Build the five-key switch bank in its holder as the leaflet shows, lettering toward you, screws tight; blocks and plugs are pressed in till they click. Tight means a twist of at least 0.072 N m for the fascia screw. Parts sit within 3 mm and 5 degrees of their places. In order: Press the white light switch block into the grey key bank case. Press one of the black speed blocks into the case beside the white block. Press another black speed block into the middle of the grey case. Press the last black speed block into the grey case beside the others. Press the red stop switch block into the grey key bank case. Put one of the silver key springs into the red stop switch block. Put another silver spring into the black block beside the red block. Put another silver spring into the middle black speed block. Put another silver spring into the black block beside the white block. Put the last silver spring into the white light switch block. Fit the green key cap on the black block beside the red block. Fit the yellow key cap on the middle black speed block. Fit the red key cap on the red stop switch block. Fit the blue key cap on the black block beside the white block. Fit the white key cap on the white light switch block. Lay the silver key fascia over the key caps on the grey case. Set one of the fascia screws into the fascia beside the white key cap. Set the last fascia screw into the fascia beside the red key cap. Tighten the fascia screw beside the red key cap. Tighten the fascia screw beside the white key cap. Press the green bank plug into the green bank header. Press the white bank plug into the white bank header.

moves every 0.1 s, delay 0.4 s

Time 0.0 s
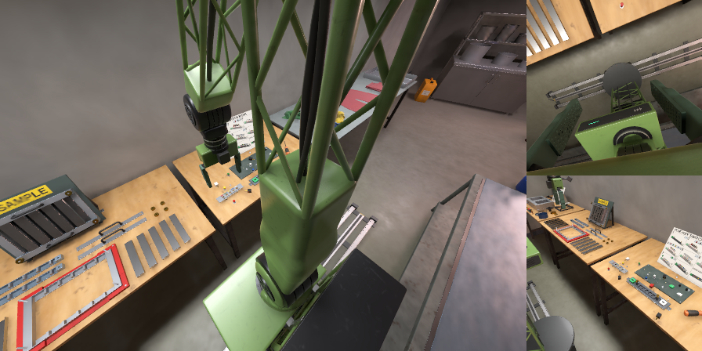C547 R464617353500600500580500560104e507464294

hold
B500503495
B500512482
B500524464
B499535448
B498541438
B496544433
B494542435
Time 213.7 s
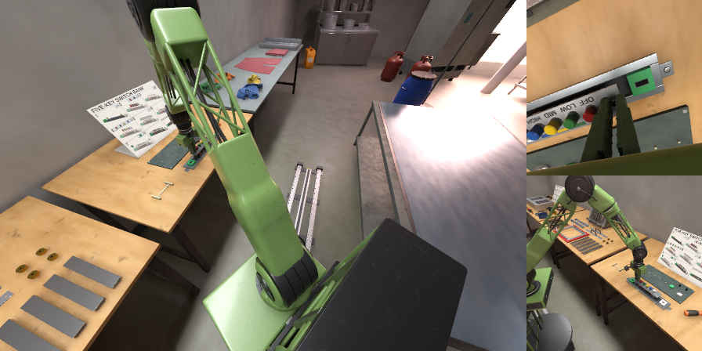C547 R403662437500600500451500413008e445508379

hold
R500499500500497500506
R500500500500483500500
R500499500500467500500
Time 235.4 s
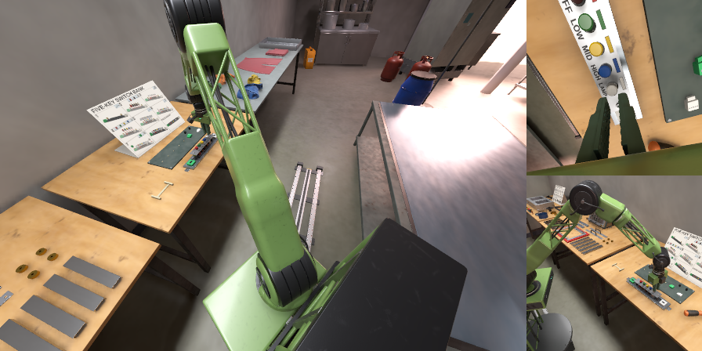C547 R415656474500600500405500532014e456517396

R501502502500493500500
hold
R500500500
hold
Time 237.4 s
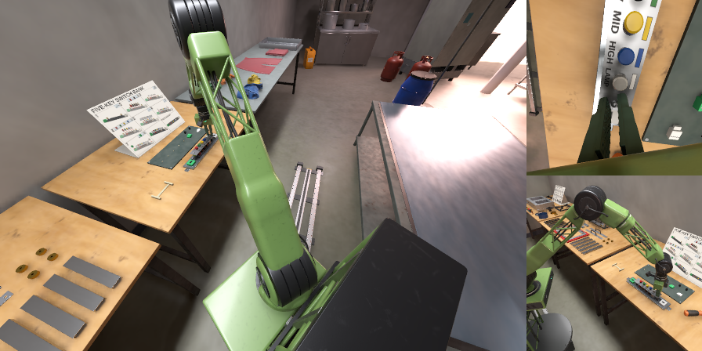C547 R417662478500600500400500495009e455522401

R500500500500541500500
R500500500500541500500
R500500500500541500500
R500500500500541500500
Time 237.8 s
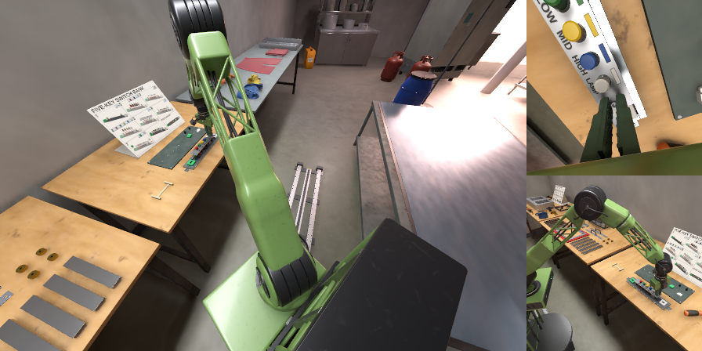C547 R416663478500600500415500553008e455522401

R500500500500541500500
R500500500500541500500
R500500500500541500500
R500500500500541500500
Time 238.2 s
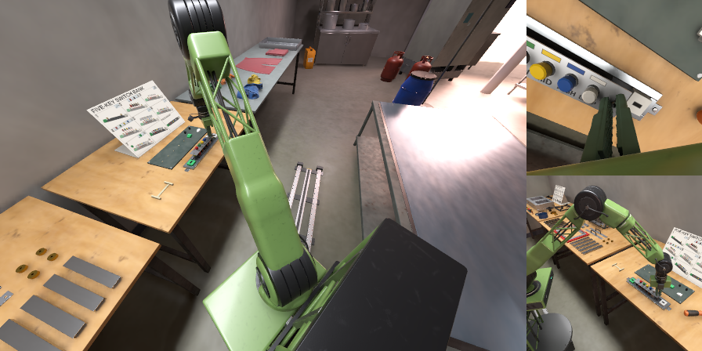C547 R416663478500600500461500592008e455522401

R500500500500541500500
R500500500500541500500
R500500500500542500500
R500500500500542500500
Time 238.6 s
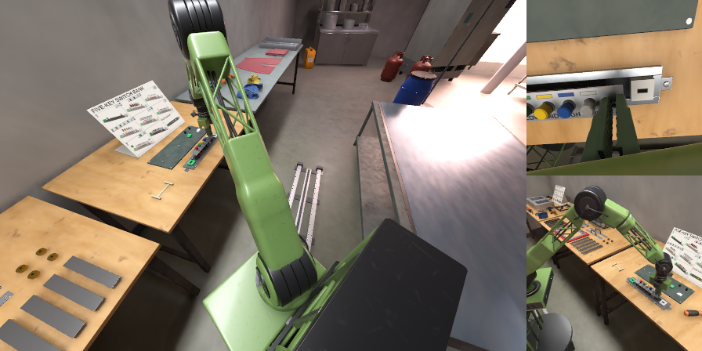C547 R416663478500600500521500598008e455522401

R500500500500541500500
R500500500500541500500
R500500500500541501500
R500500500500541501500
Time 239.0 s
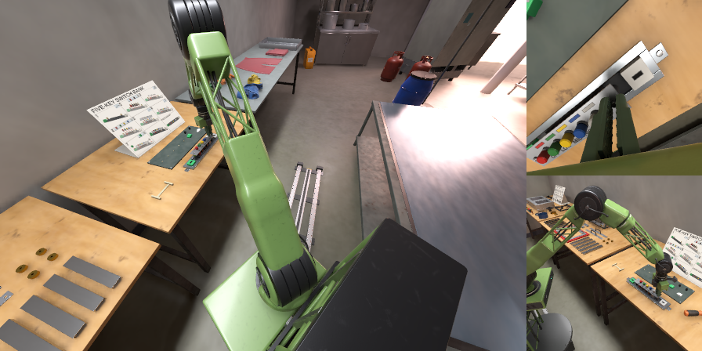C547 R416663478500600500574500567008e455522401

R500500500500541500500
R500500500500541500500
R500500500500541500500
R500500500500541500500
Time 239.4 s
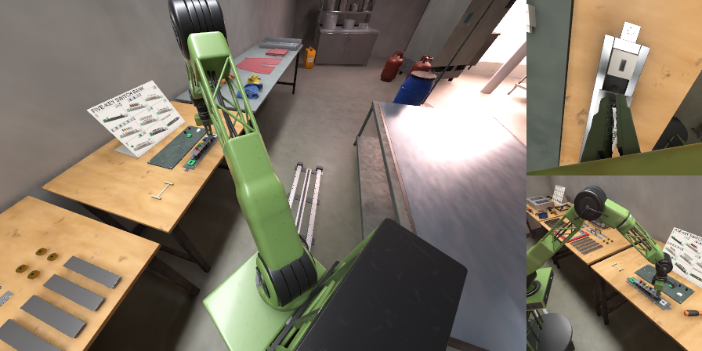C547 R416663478500600500600500506008e455522401

R499500500500541500500
R500500500500541500500
R500500500500541500500
R500500500500541500500
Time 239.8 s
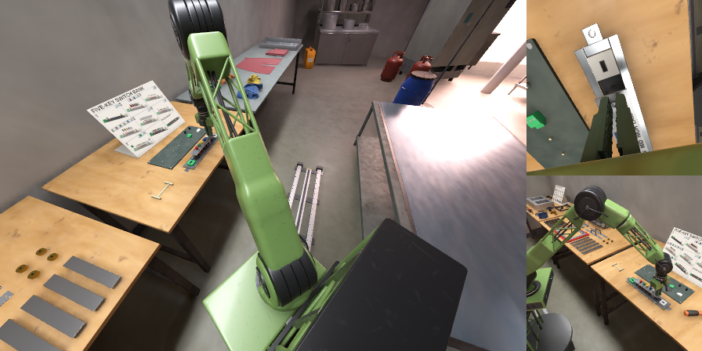C547 R416663478500600500589500454008e455522401

R500500500500541500500
R500500500500541500500
R500500500500541500500
R500500500500542500500
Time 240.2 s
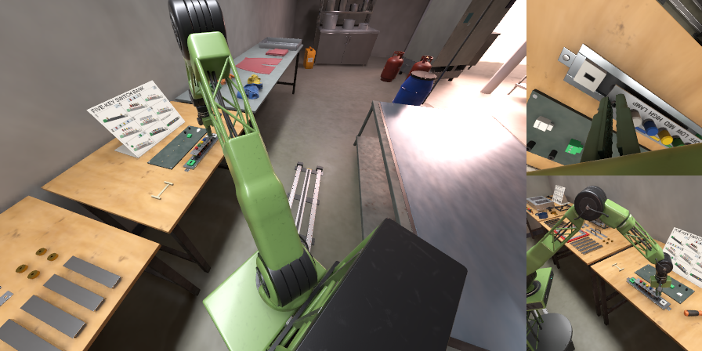C547 R416663478500600500546500411008e455522401

R500500500500542500500
R500501500500541500500
R500501500501541500500
R500501500500538500500
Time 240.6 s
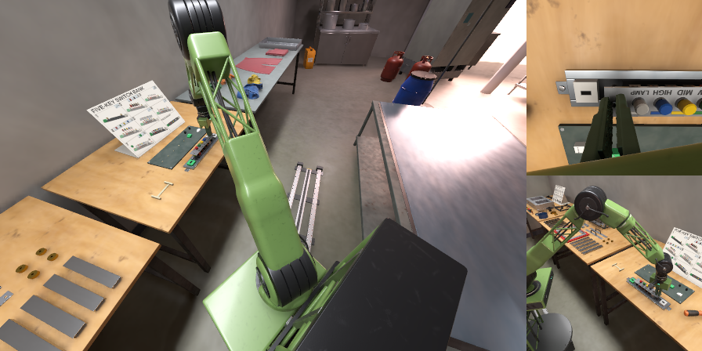C547 R416663478500600500479500402008e455522401

R500501500500524500500
hold
R500500500500501500500
hold
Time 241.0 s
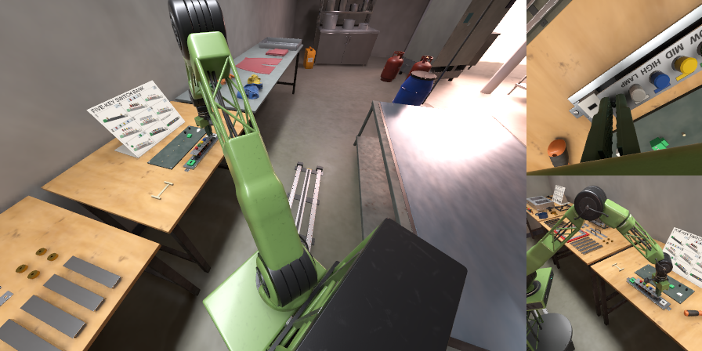C547 R416663478500600500433500426008e455522401

R500500500500497500506
R500500500500483500500
R500500500500468500500
R500500500500460500500
R500500500500458500500
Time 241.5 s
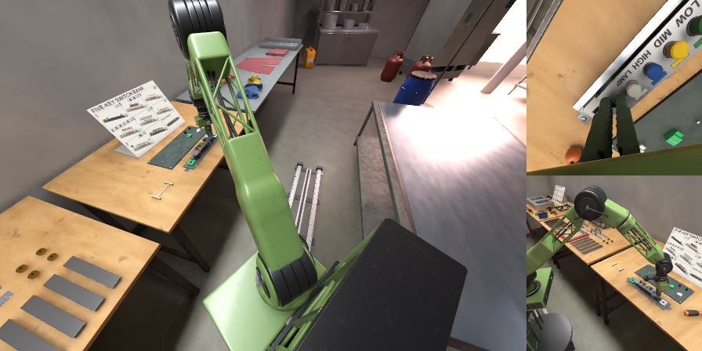C547 R416663478500600500423500437008e455522401

R500500500500458500500
R500500500500459500500
R500500500500459500500
R500500500500459500500
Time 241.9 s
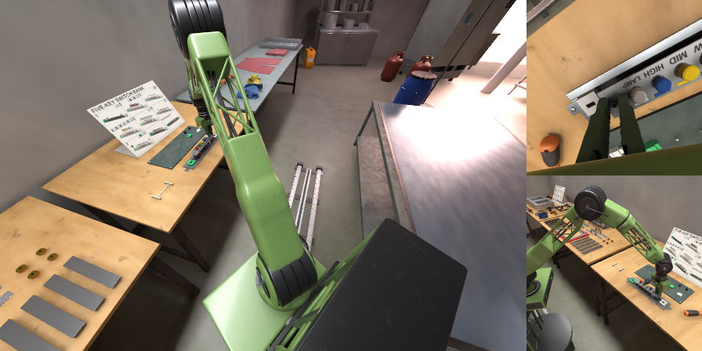C547 R416663478500600500453500412014e455522401

R500500500500458500500
R500500500500458500500
R500500500500459500500
R500500500500459500500
